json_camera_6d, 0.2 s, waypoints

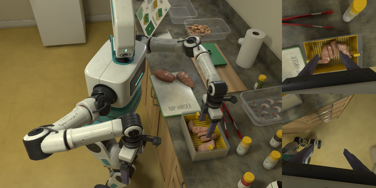R -33 278 974, -2 70 71, -34 66 -66, 128. L 312 160 1214, -2 70 71, 15 70 -69, 88. Base. Camera 1048, 2 -70 -71
{"right": {"position": [-0.033, 0.278, 0.974], "rotation": [0.939, 0.256, -0.228, -0.342, 0.665, -0.664], "gripper": 0.128}, "left": {"position": [0.312, 0.160, 1.214], "rotation": [0.989, -0.090, 0.118, 0.147, 0.704, -0.694], "gripper": 0.088}, "base": [0.000, 0.000, 0.000]}

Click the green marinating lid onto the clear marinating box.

{"right": {"position": [-0.033, 0.278, 0.974], "rotation": [0.939, 0.256, -0.228, -0.342, 0.665, -0.664], "gripper": 0.128}, "left": {"position": [0.318, 0.118, 1.205], "rotation": [0.988, -0.096, 0.119, 0.151, 0.706, -0.691], "gripper": 0.070}, "base": [0.000, 0.000, 0.000]}
